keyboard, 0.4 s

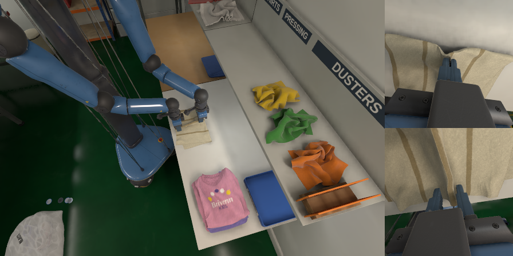R -115 971 589, 5 100 1, 25 0 -97, 30. L 22 953 626, 0 100 0, 25 0 -97, 2. Base. Camera 1002, -3 86 51, 100 3 0

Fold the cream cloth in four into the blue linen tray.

R> d1 r4 L> x2
